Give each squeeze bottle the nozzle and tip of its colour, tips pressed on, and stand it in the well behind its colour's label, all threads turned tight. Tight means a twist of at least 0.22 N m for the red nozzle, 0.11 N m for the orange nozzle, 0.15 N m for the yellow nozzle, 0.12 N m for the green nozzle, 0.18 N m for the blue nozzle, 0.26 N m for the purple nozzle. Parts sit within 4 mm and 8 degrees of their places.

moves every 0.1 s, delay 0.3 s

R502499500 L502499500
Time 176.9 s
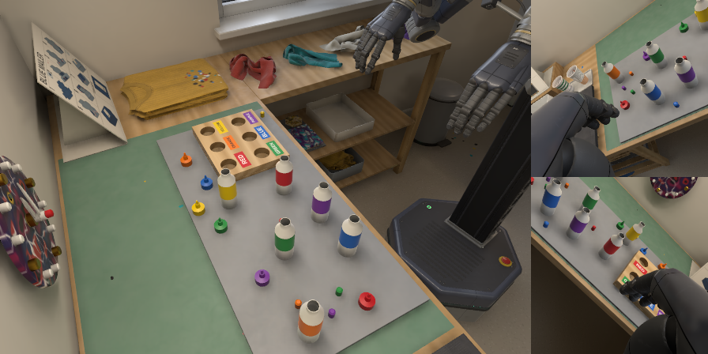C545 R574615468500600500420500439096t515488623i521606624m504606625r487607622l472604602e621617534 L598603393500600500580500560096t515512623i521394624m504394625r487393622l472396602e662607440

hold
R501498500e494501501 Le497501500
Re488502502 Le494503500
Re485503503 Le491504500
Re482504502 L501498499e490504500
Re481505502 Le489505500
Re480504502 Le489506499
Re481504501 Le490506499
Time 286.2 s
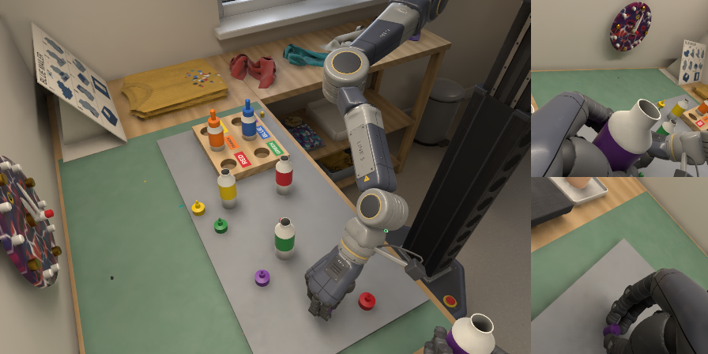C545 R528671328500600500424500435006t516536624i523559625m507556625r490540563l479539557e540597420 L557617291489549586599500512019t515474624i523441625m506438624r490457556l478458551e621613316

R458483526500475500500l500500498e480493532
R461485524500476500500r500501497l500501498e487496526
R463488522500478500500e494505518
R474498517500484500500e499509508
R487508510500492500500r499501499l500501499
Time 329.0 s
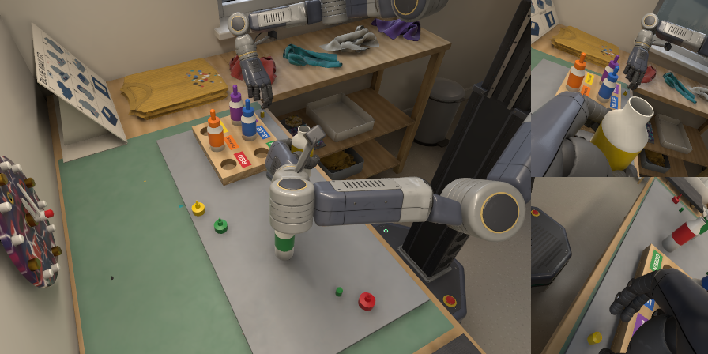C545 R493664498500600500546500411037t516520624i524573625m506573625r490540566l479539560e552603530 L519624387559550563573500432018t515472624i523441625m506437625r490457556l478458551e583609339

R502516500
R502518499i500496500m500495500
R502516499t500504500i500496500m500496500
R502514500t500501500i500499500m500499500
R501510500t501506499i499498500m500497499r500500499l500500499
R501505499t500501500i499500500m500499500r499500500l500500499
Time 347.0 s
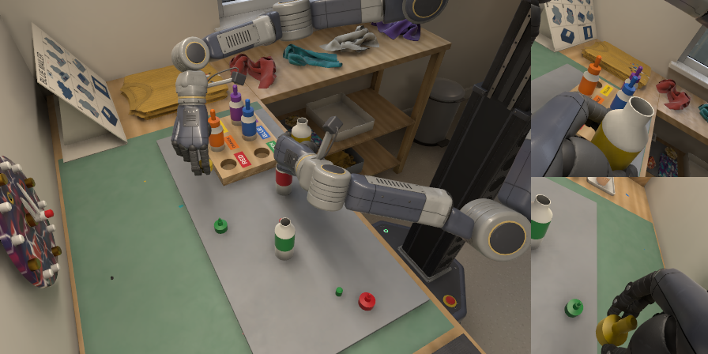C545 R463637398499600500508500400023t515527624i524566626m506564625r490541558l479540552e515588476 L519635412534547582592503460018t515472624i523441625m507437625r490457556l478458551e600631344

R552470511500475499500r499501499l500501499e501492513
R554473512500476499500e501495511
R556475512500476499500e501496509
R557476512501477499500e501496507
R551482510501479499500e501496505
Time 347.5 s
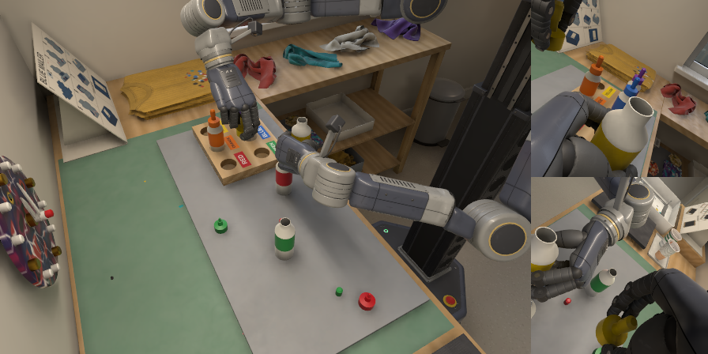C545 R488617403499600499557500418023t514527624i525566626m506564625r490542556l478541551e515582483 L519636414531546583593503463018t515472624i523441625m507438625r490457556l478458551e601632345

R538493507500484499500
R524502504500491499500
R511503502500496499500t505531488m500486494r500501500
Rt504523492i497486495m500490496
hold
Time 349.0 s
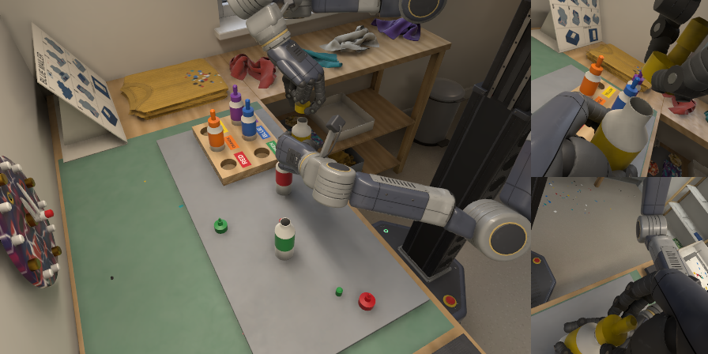C545 R517608410500600499586500449024t516526624i524566626m506564625r490543556l478542550e516581488 L519636414531546583593503463018t515472624i523441625m507438625r490457556l478458551e601632345

R502512498500491500500 L502499499499506500500
R502509500500484500500 L501499500500510500500
R502506500500477500500e496489480 L501500500500514500500t502491498
R502504499500473500500e496475480 L502500500500517500500
R502503499500471500500e496470477 L502499499500518500500t502490498
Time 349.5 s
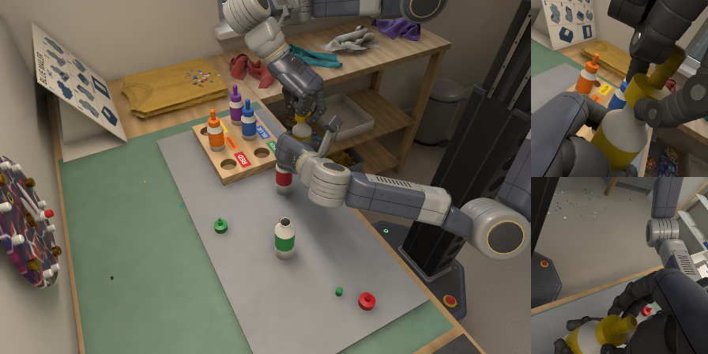C545 R517614408501600501591499458024t515526624i524566626m506564625r490543556l478542550e516584484 L519636413537547580590503457018t515472624i523441625m507438625r490457556l478458551e599631345

R503503500500472500500e498471475 L502499499500517500500
R503502500500475500500e500477477 L502499500500516500500t501488498i499505499m499507497
R502502500500481501500e501483482 L502498500500512500500t501487497i499506498m499508496
R502503500500490501500t502525492i498484495e501487489 L502499500499506500500t501486496
R502503500500507500500t500525492e501492505 L501498500499496500500
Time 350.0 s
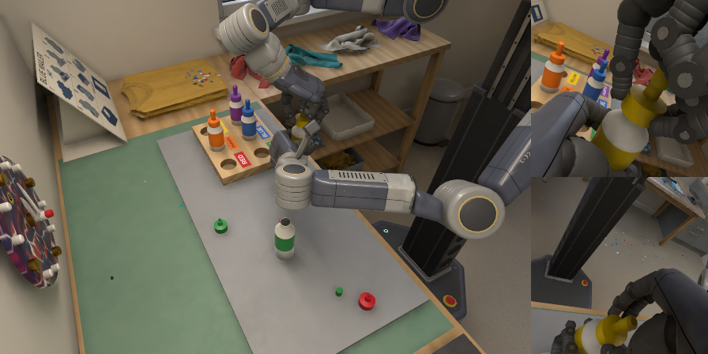C545 R518616408501600502600499508024t515526624i524566626m506564625r490543556l478542550e514572473 L520637412560546565572503431018t516472624i523441625m507438625r490457556l478458551e585620348

R501502501500524500500t499528490i498482494m500490496 L501498501500486500500
R501502501500538500500t500532488i497481493m500488495 L501499500500476500500
R500501501500547500500t504533487m499486494 L501498500500471500500
R500501501500551500500t507532488e508504549 L501498501500469500500e546531492
R500501502500552500500 L500498501499468500500
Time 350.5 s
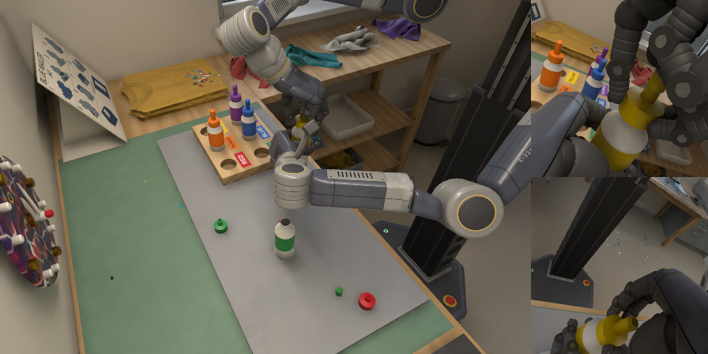C545 R517617408501600502599499489023t512527624i525565625m506564625r490543556l478542550e515567478 L520637413552547572580502440016t515472623i523443624m506438624r490457556l478458551e590624347

R500500502499552500500e517491549 L500498501499468500500
R500500502499552500500t509532488i496482494 L500498501500469501500
R501500502500549500500e519486536 L501498500500471501500
R501500502500546500500e516496529 L500497500500472501500
R501501501499543500500e512502521 L500498499500474500500
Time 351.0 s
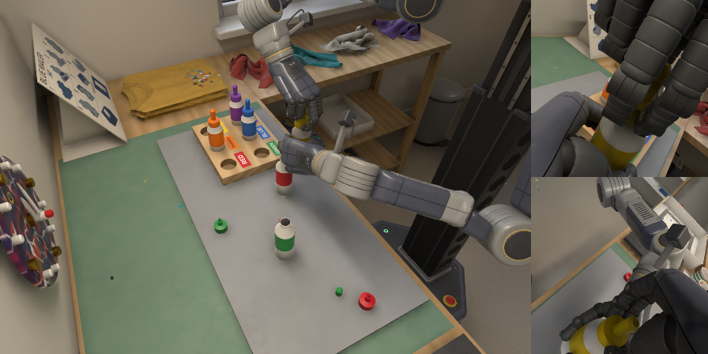C545 R517617408502600501556500417023t511527624i525565625m505564625r490543556l478542550e520565499 L518637414507547588600501491016t515471623i523442624m506438624r490457556l478458551e610637346

R501501501499541500500e508503514 L500498499500476500500
R501500501499539500500i496480493e503505505 L499498498500476501500
R502501500500538501500e496511497 L500498498500476500500
R502501500500539501500e490518490 L501499498499476500500
R502500500499540500500e487512481 L500499498499475500500
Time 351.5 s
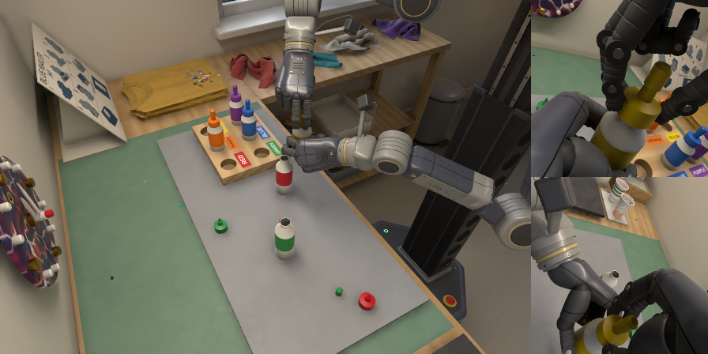C545 R517617409502600499478500402023t514527624i525566625m505563625r490543556l478542550e527562512 L515637414464547581592502540016t515471623i523442624m506438624r490457556l478458551e626647361

R502500500499543500500 L500499498499474500500
R502500499500547500500 L500499498499472500500
R503500499500550500500e481485445 L500499497500469500500
R503500498500551501500t507533487m501487495e484486440 L500498497500468501500
R503500498500551501500e492480438 L500498497499467501500
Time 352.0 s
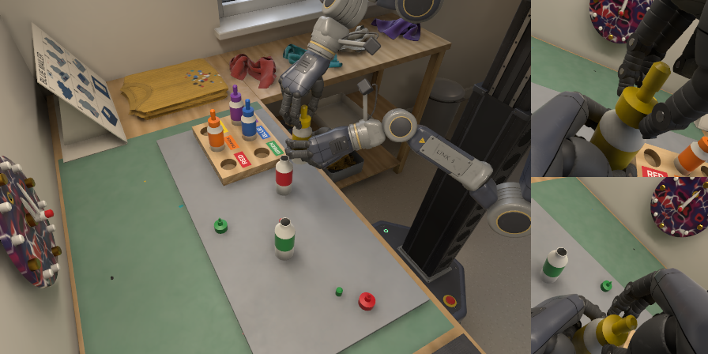C545 R518618410501600499417500444023t514526624i525566625m505563625r490543556l478542550e522565505 L514637413432547556564502577016t515471623i523442624m506438624r490457556l478458551e629649370

R503500498500552501500e500472442 L500498498499467500500
R504500498499552500500e507471448 L501498499499468500500
R504500498499550500500e508481457 L501497499499469500500e463479535
R503500498500542500500e508487467 L501497499499473499500e476483537
R502500497499531500500e506491478 L502498500499480499500e487488532
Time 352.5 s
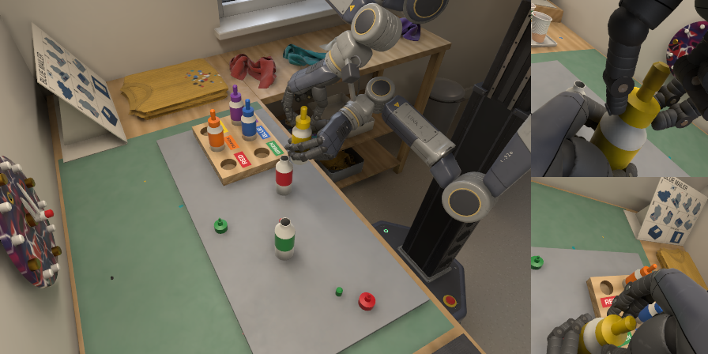C545 R518618410498600500407499536023t514526624i525565625m506563625r490543556l478542550e517554474 L513637410412546507509502600016t515471623i523442624m506438624r490457556l478458551e607643375

R502501497499517500500 L502498501499489499500t501488497m500509496
R502501498499506500500
hold
hold
Rt505524492i497485495m500491496 Lt500489498i499507498
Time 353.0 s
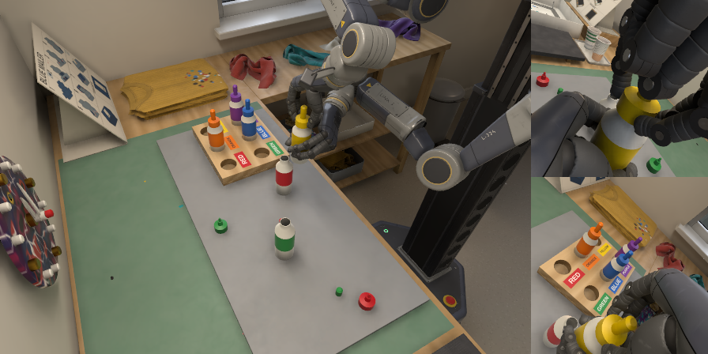C545 R518617410498600501441498580023t515527624i525566626m506564625r490543556l478542550e521546458 L513636408415546476474502596016t516471623i523441625m506438624r490457556l478458551e596636390

Rt501507499i499496499m500497499
Rt500499500i500501500m500501500
Rt500498500i500502500m500502500
Rt501497500i500503500m500503500
Rt501496500i500504500m500504500 L501499499
Rt501494500i499507500m500508500r500500503l500499501
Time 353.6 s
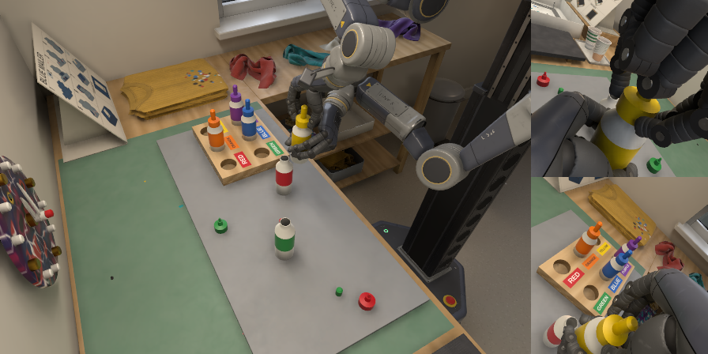C545 R518617409498600501441498581027t514525624i525568626m506566625r490543556l478542550e521546458 L513636408415546476474502596017t516471623i523441625m507438624r490457556l478458551e595636391

Rt500496500i499505499m501507500r500499504l501498505
Rt500498500i499502500m501506500r500498507l500498504
Rm500501500r500499504l501499506 Lt499488497
R502499500500497500500t500501500i500499500m500499500r500500503 L502500499500502500500
R501499500500486500500m500498500r500500502l501500504 L502500500500509500500e514510495
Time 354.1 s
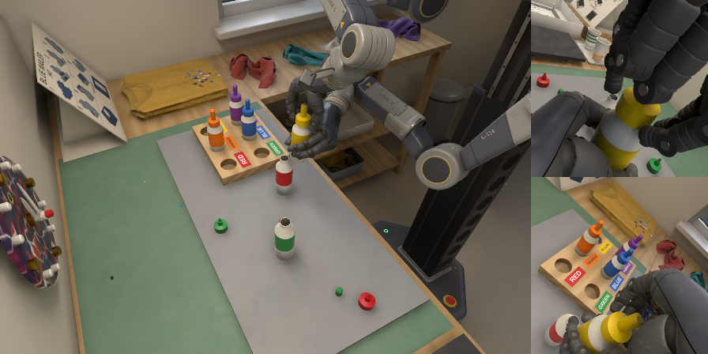C545 R519618409498600500441499581041t515519624i524575625m506575625r490542559l478540553e520547458 L513636408415547475474502596017t516471624i523442624m507438624r490457556l478458551e595636391

R500499500499473500500r500500502l500500502 L501500500500517500500
R501499500499461500500m500499500e496502528 L501499500500524500500
R501500500500454500500r500499501e492514539 L501499500500529500500
R499500500500451500500e493520548 L502500501500531500500
R498500500500450500500r500499501e497523555 L502500502500532500500
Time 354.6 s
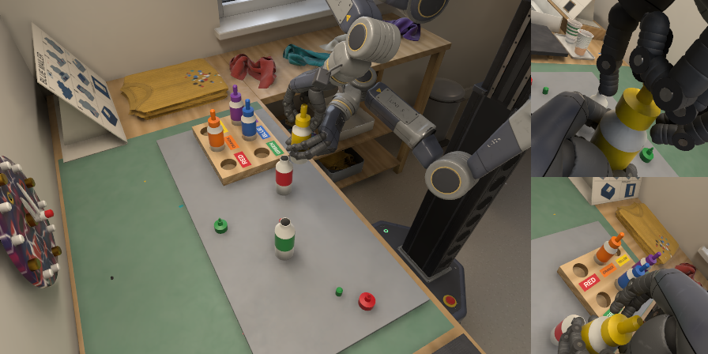C545 R518618409499600499420499560039t515520624i524574625m507574625r490541564l479539559e520545462 L513636409412547492492503600016t515471623i523442624m507438624r490457556l478458551e601640387

R500500500500449500500e501531559 L502500502500532500500
R500499500500450501500 L502499502501531501500
R500499499499453501500 L502499501501529501500
R500500499499455500500 L502499500500528501500
R500500498500458500500e515512534 L501499500500526501500
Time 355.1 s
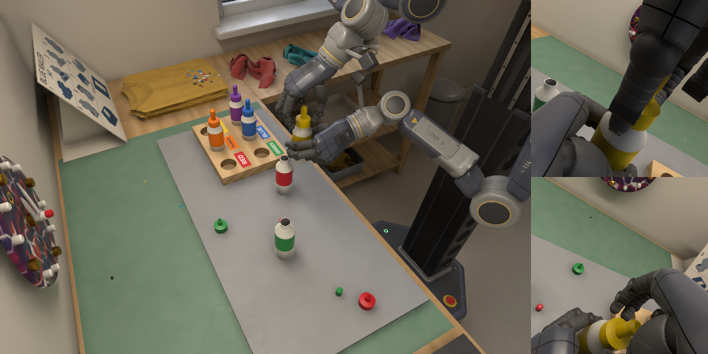C545 R518618409500600499405500470039t515520624i524574625m506574625r490540566l479539559e518557489 L513637412423548542549502587016t515471623i523442624m507438624r490457556l478458551e622648375

R500500498500461500500e513496520 L501499499500524500500
R500499498500463499500e508500514 L501500499500524500500
R500499498499463499500 L502500500500524500500
R501500498499461500500 L502499501500524500500
R501500498500458500500 L502499501500527500500
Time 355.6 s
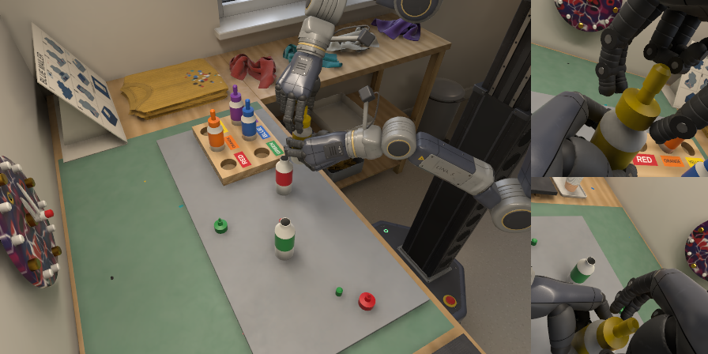C545 R517618409500600499457499410039t515520624i524574625m506574625r490540566l479539559e526563511 L515636413452547574585502553016t515471623i523442624m507438624r490457556l478458551e631649373

R502500498501453500500e486526476 L503499501500530500500
R503500498500450500500 L503499500501531500500
R503500497500449501500e483511460 L503499500501532500500
R503500498500449501500 L503498499500532501500
R504499499500449501500e486498452 L504498500500532501500
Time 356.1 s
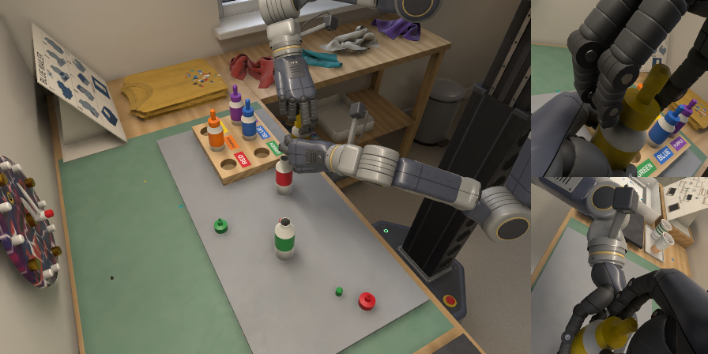C545 R517618408502600500535499406039t515520624i524574625m506574625r490540566l479539559e523577507 L517637414495547588600502505016t515471623i523442624m507438624r490457556l478458551e619646364

R504499500500454500500e490493456 L503498500501528500500
R503499500500463500500e493491461 L502498500501523500500
R503499500500475501500 L502498500500515500500t501487497i500504499
R502499500500489501500 L502499501499507500500
hold
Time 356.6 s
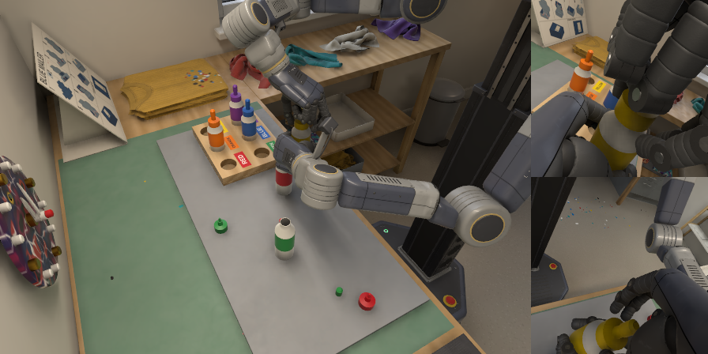C545 R518618407502600501596498471039t515520624i524574625m506574625r490540566l479539559e515579483 L519636413544546577586502450016t514472623i523443624m507438624r490457556l478458551e597633354

hold
hold
hold
hold
R501500500
hold
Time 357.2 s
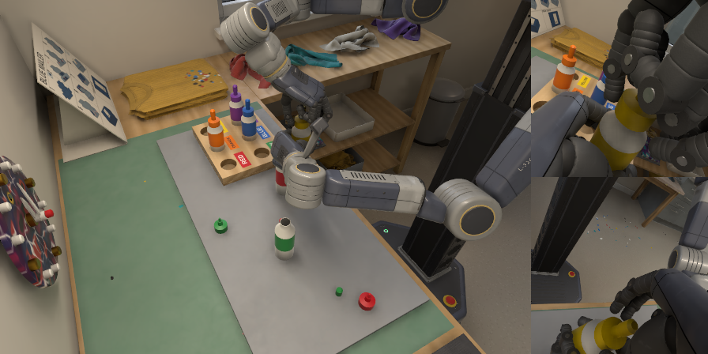C545 R518618407501600501599499486040t515519624i524574625m506574625r490540566l479539559e514578477 L520636413551547572581502441016t515472623i524443624m507438624r490457556l478458551e590628354

L502499500
Lt502487497
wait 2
R501499501
R501498502500500501500 L501499499500500501500
R500497503 L501499499499500501500
R500497503
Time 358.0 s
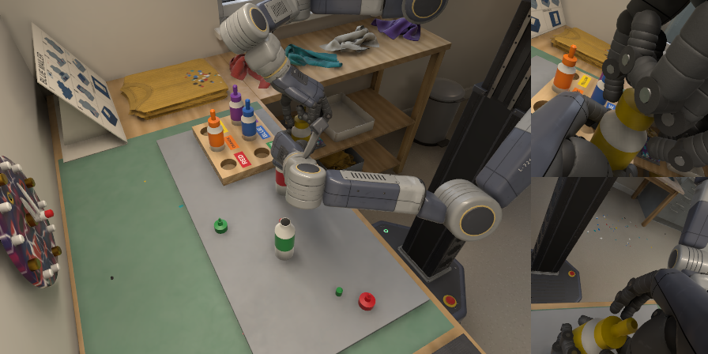C545 R518618407501600501599499486039t515520624i524574625m506574625r490540566l479539559e514578477 L520636413551547572581502441017t515472623i524442624m507438624r490457556l478458551e590629354

R500498502 L501499499499500501500
R501498502499500501500 L501500499499500501500
hold
hold
hold
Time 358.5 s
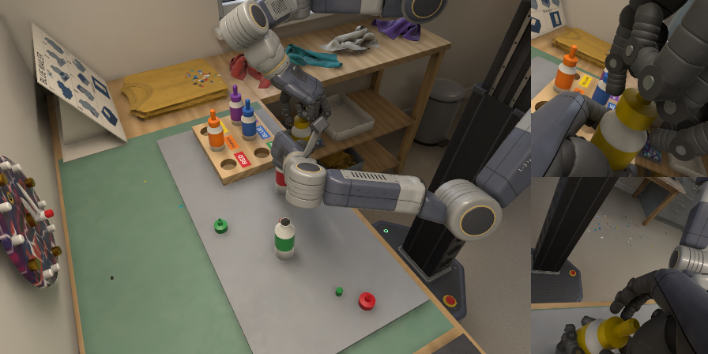C545 R517617408501600501599500486039t515520624i524574625m506574625r490540566l479539559e514577478 L520636413551548571581502441017t515472623i524442624m507438624r490457556l478458551e590628354

hold
Rt500504500i500496500m500496500 L501499500499500500500
Ri500495500m500495500
R501499500t500504500i500495500m500495500
Rt500504500i500495500m500495500 L502499499
Ri500495500m500495500
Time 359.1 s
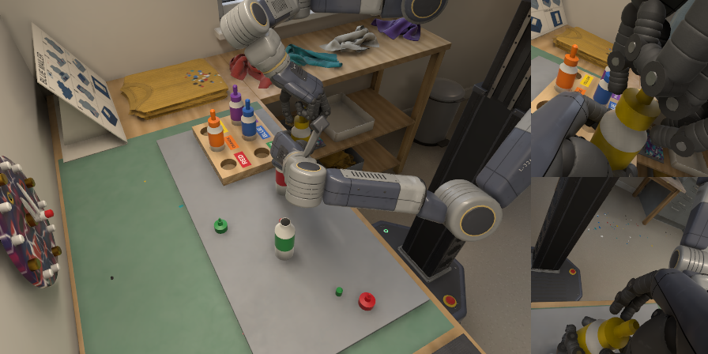C545 R517617408500600500599500486035t515522624i524572625m506572625r490540566l479539559e514577479 L520636412551549571581502441017t515472623i524442624m507438624r490457556l478458551e590628354

Rt500499500i500495500m499500500
Rt500507499i499497499m500497499
R501500500500502500500t502520494i498493497m500492496r500500498l500500498 L501499500499498500500
R501500500500512500500t503530490i498488496m500487495r500500497l501500497 L501500500499492500500t501490498m499508497
R502499500500525500500t503523493i499490497m499489496r500500497 L501500500500484500500
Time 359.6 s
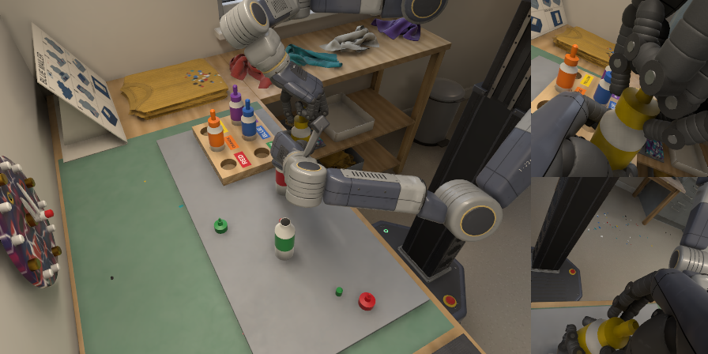C545 R517616408500600500599500486029t515523624i524566626m506567625r490540566l479539559e514577479 L520636412551549571581501441016t516471623i524442625m507438624r490457556l478458551e590628354

R503499501500538500500t503523493i498488497m499488496r500500497l501501498e507504536 L501500501500476500500t502488497
R503499501500547500500r500500497l501500498 L501500501500471500500t502487497i499505498m499509496
R502499501500550500500t503526491i498488496m500487495l500500498e514499544 L500500501500469500500
R501499500500550500500t503529489i498486495m500486494r500500497l500500498 L499500500500469500500
R501499499500550500500t504532488i498484495m500485494l500500498e516485536 L500500499500469500500e520509511
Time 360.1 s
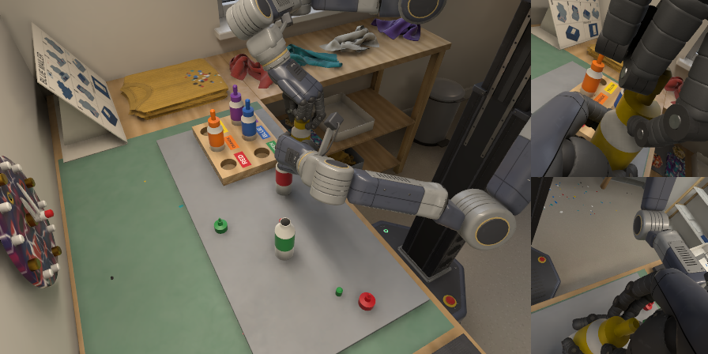C545 R517617408500600501583500444025t515526624i524566625m506566625r490540562l479540556e516579489 L518637413528550582594501467017t516472623i524442625m507438624r490457556l478458551e600636354

R502499499500549500500i498485495r500501497l500501498e515473529 L500500498500470500500e532514525
R502499499500544500500l500501498e513460519 L500500498501472501500
R503500500500539501500 L501501499500475500500
R502500500500538501500e503481500 L500500498499476499500
R502500499500538500500r500501499l500501499e494509492 L500500497500476499500
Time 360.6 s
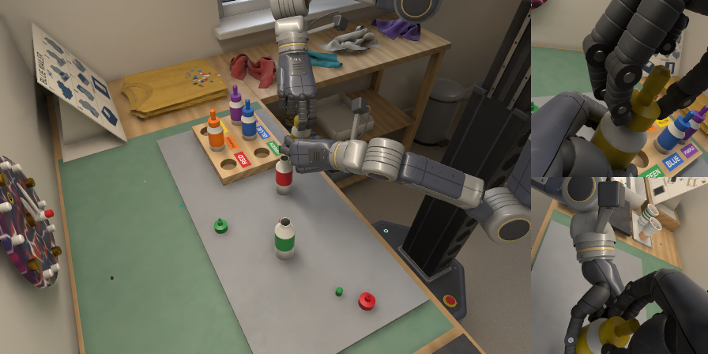C545 R517617408501600500504500400024t515526624i524565625m506566625r490541558l479540553e524573509 L516636413478549584597501524016t516471623i524443624m506438624r490457556l478458551e621647364

R501499499500539500500e488513482 L499501497500476500500
R500500499501541500500 L499501498500474500500
R501500499501544501500m499484493r499502499 L500501498500472499500
R502499499501547501500e484479450 L500501497500471499500
R501498498501550501500 L500499496500469500500
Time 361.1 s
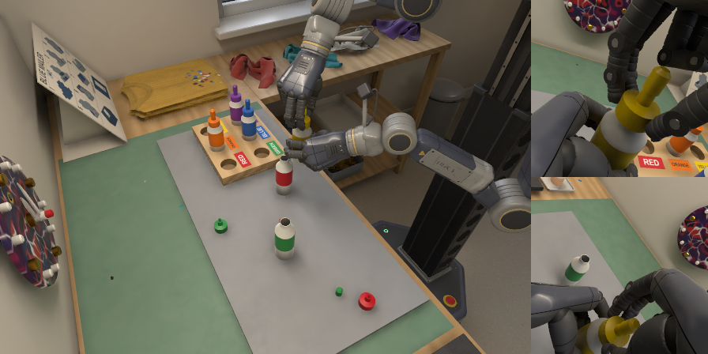C545 R518617408501600499436500423024t515527624i524565625m506566625r490542556l478542551e524566509 L514636412444550566576501565016t516472623i524443624m506438624r490457556l478458551e630649373

R500498499501551500500e489489438 L500500496500468500500
R500499500501551500500e496482442 L500500497500468500500
R501499500502551501500e503474445 L500500498500467500500
R501498500502551501500e507478451 L501499498500467500500
R501498500501547500500e509481462 L502498497500470500500
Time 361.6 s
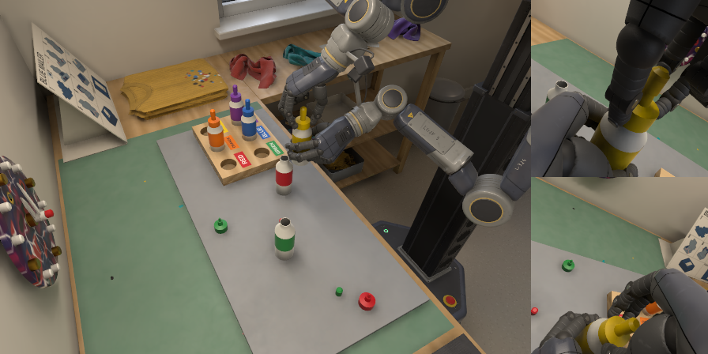C545 R518617408501600498400501504024t515527624i524565625m505566625r490543556l478542551e517558483 L513637409417550525530501595016t516471623i524443624m506438624r490457556l478458551e619648376

R501499500500539500500e507489474 L502499498500475499500e478484530
R501499500500527500500t510532488m500482493e505494484 L502499498500483499500
R502499501500513500500t514531488 L502500499501492499500e496495513
hold
Rt518532488i497489496m498480492 Lt502487497i499503500
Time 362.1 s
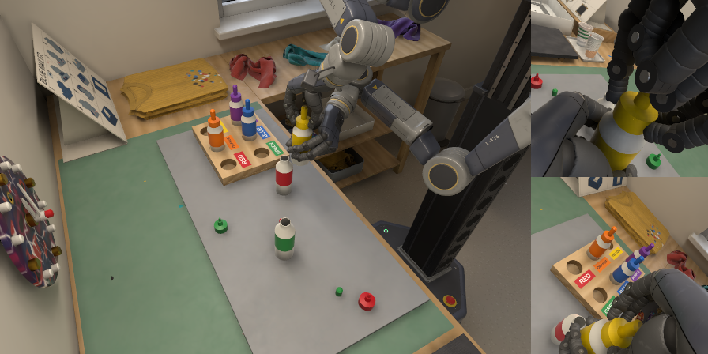C545 R517617408500600500436500577023t507527623i524563624m506568625r490543556l478542551e520548460 L513636407415549480478502597016t515472623i524443624m506438624r490457556l478458551e599639390

hold
Lt501492499i499502500m500505498
Rt519532487 Lt500499500i500501499m500500499r500500501
Lt500501500i500500499m500498500r500500501
Rt511533486i497485495m499483492 Lt500501499i500498499m500497500r500500499
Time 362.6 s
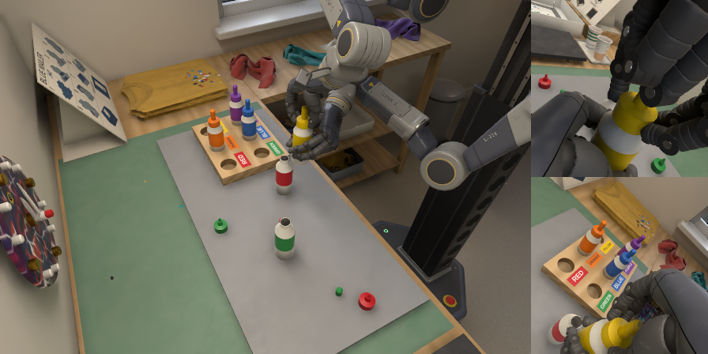C545 R517617408500600500441500581023t508527623i524563624m507568625r490543556l478542551e520547458 L513636406416550477474502597016t515472623i524443625m506439624r490456556l478458551e599638393

Rt503532487m500486493 Lt500502500i500497500m500496500r500500499
Rt498531488i498483494m500488494 Lt500506500i500489500m500491500r500501501l500501501
Rt494524492i499486496m501491497 Lt500516501i501477501m500482501r500502504l501502503
Rt493521493i499487496m501493497 Li500478501m500484501r500503506l501502505
Rt493521493 Lt500508500i500487500r500501503
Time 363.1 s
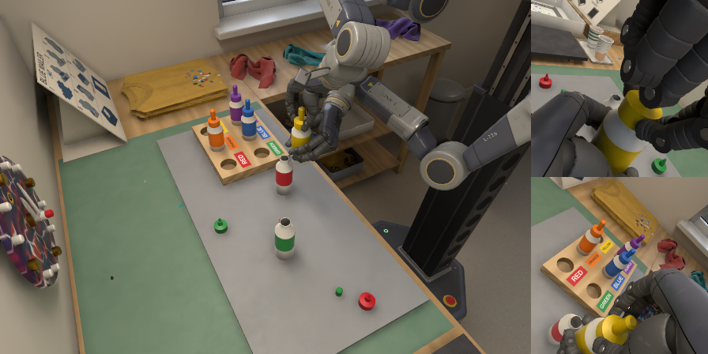C545 R517617408500600500441500581023t526527624i523567625m505563624r490543556l478542551e520547458 L513636406417550477474501596024t515476624i524439624m507434625r490456556l478458551e599637393

Rt495522493m500491496 Li500497500r500502504
Ll500500502
Lr500501503
R498497499500494500500t498522493i498489497 L508500502r500500502l500500502
R492493497500482500500 L523500506e516508505
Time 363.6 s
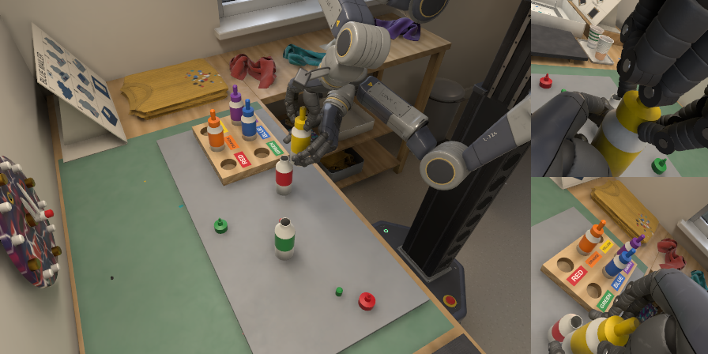C545 R517617408500600499442500581024t519526624i524566625m506566625r490543556l478542551e520547458 L513636406417550476473501596057t515489624i524417625m507417626r490460563l479461556e598637393

R485487499500473500500e497501521 L530493507500503500500r500499502l500500502e526512506
R480479504500470501500e493510534 L525479504500510500500e526513500
R473478515500473501500t500524492i499489497m500488495e492516546 L512477498500520500500e529515487
R465483530501480500500t501527491i499487496m500486494e495523556 L499489490500532500500e538519471
R460487540501485500500t501530489i498485495m500484493e500527560 L492500486500540500500
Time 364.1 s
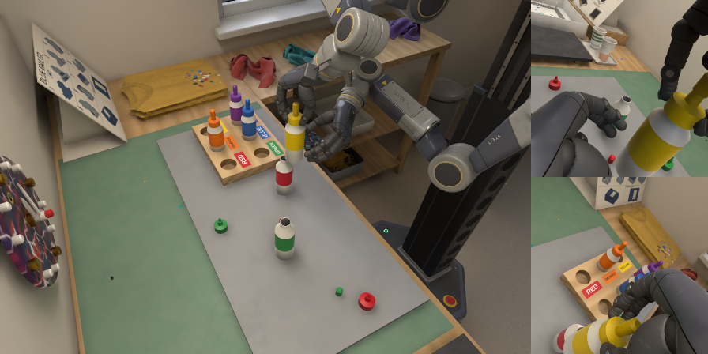C545 R512613407500600500420501560025t516526624i523566625m506566625r490543556l478542551e520546463 L522634409416550480478501597058t515490624i524417625m507417626r490460566l478461559e605640394

R459489543501487501500t502531488e506526559 L491505486501543500500
R463491541501488501500e510524551 L492505489501540501500
R470493534500490501500 L494504491501533501500
R475494528500492501500 L494505492501527501500
R476495527501492501500 L493506492501525501500
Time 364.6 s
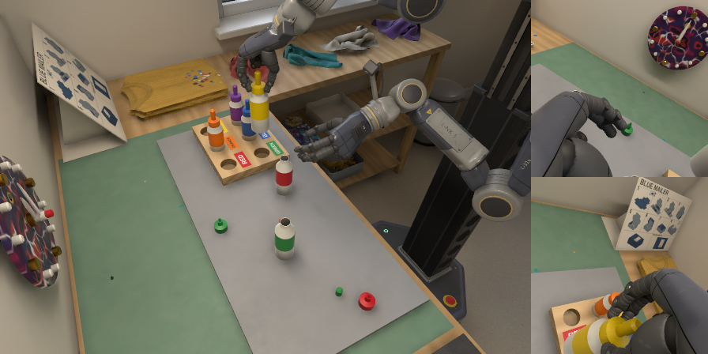C545 R491605426500600501405500530024t515527624i524565625m506567625r490543556l478542551e519558493 L520631405423551537543500590058t515490624i524417625m507417626r490459566l478461560e626649381

R475496527501492501500 L492510491500526500500
R475497527501492500500t501523493i498490497m499487495e513505522 L491511491500526500500
R474499529500491500500t502526491i498488496m499486494e514505521 L492513493500525500500
R468504535500490501500t502530489i498487496m499484493e515511522 L495517495500521501500
R464511540500489501500t502527491i498488496m500486494e515517521 L497520497500516501500
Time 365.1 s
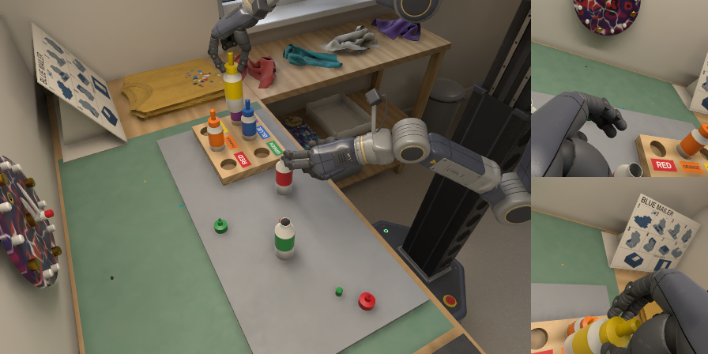C545 R476602443499600501401499514024t515527624i524565625m506567625r490543556l478542551e526564511 L517635403451551571582499557058t515490624i524417625m507417626r490459566l478461560e633650378

R466523539501489501500t502530489i497487496m500484493e511523515 L499513498500508500500
R470535534501490501500t502531488i497486495m500483493e509527511 L501504499
R478547524500492501500e507529507
R487553514500495501500 L502499500500500500500
R495547506 L501499500
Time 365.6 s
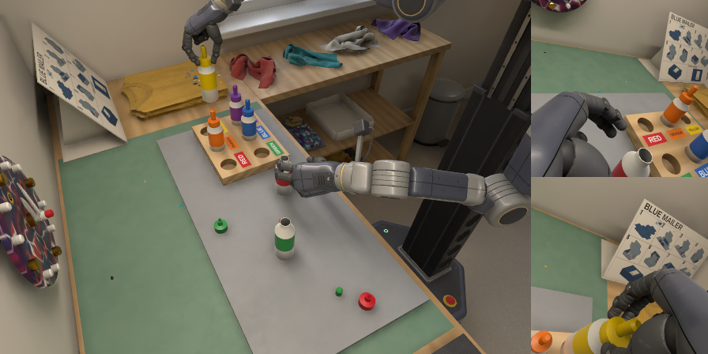C545 R457610463498600502400499494024t515527624i524565625m505566625r490543556l478542551e534571522 L515643401473550582595500531058t515490624i524417625m507417626r490459566l478461560e626649376

R500536501
R501519499t502528490i498487496m500485494
Rt501521493i499491497m500488495
hold
Rt501522493
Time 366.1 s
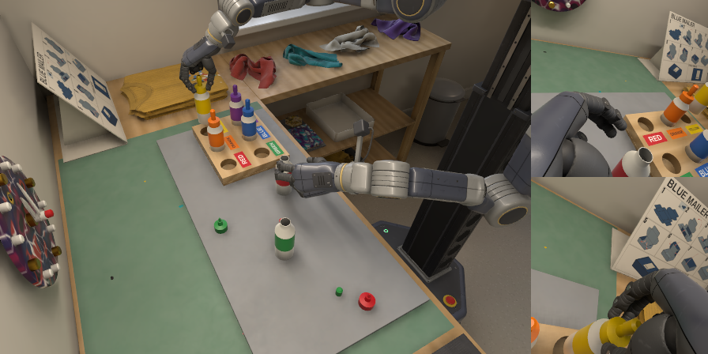C545 R451634469498600502401498488024t515527624i524565625m505566625r490543556l478542551e537586524 L515644401474550582595500531058t515490624i524417625m507417626r490459566l478461560e626649376

hold
hold
R502498499
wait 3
R501505500 L498510504
R501512500500499499500e500504499 L495522510501501501500
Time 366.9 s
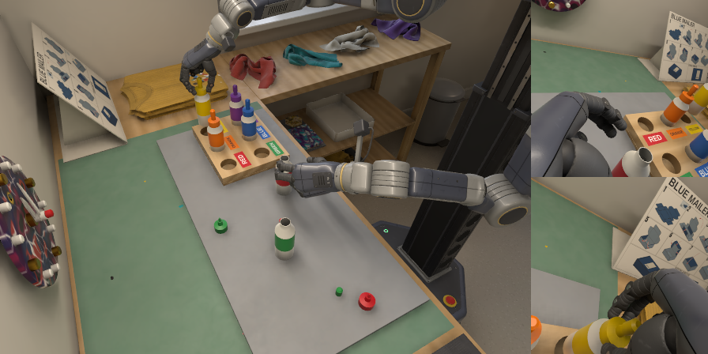C545 R451634469498600502401498488024t515526624i524565625m505567625r490543556l478542551e537587524 L515644401474550582595500531058t515490624i524417625m507417626r490459566l478461560e626649376

R501514499e500506498 L492532515
R501513499499500500500e500506498 L491536517
R502511500 L492535519
R502507500 L493531519500500500500
R502506499 L494523516
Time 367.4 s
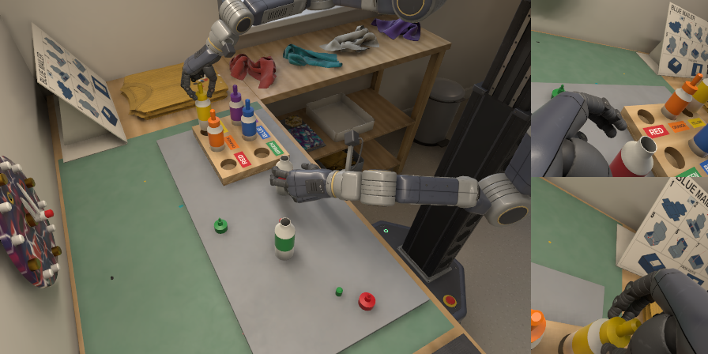C545 R451639468499600502401499487024t515526624i524565625m505567625r490543556l478542551e537589524 L512654406474550583595500530058t515490624i524417625m507417626r490459566l478461560e626649377

R501508499 L496515512
R501511500 L499507506
R502511500 L501501501
R502506499
R502501499
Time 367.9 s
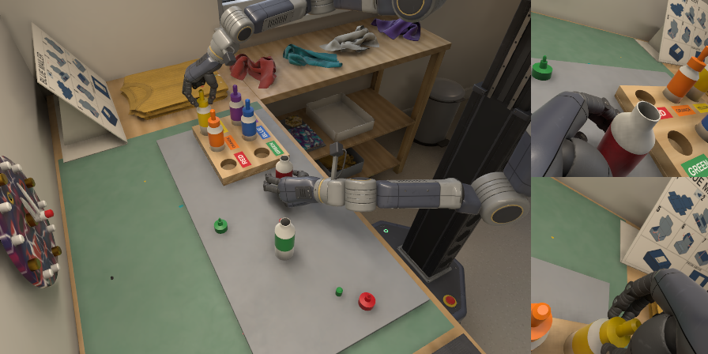C545 R451645468499600501401499487024t515526624i524565625m505567625r490543556l478542551e538592524 L508668415474550583596500529058t515490624i524417625m507417626r490459566l478461560e624648377

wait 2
R501499500t500511497i499495499m500494498 L501499500t500494500i500505500m500505499
Rt500501500i500499500m500499500 L501499501
Rt500499500i500502500m500501500 L501499502i500505500m500505500
Rt500498500i500503500m500503500 Lt500496500i500505500m500504500
Rt500497500i500504500m500504500 L500500501t500496500i500505500m500505500
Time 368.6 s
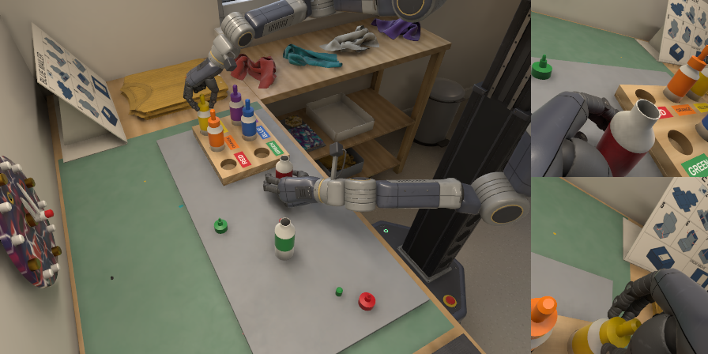C545 R451648468498600501401499487025t515526624i524565625m505567625r490543556l478542551e538594523 L508668415474550583595500530055t515488624i524418625m507418625r490459566l478461560e624648377

Rt500497500i500503500m500504500 L500500501i500505500m500505500
Rr500499502l500499501 L501499501t500496500i500505500m500505500
Ri500502500r500498504l500498504 L501499501i500505500m500505500
Rm501501500r501497505l501497504 L501499501t500496500i500505500m500505500
Ri499502500r500499506l501499505 L501499501t500496500i500505500m500505500
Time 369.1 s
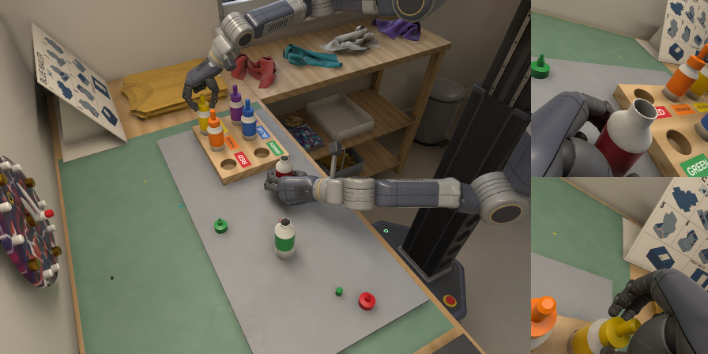C545 R451648468498600501401499487033t515522624i524570625m505571625r490543556l478542551e538594523 L507668416474550583595500530040t515481624i524427625m507426625r490459566l478461560e624648377

L500499501t500496500i500505500m500505500
R502496499r500501503l500500503 L500499501t500501500i500505500m499500500
R501481500r500500502 L501499501i499505500
R502464498r500500502l500500502e496482502 L501499501i499505500m500499500
R509457487500498500500e494476501 Li500505500
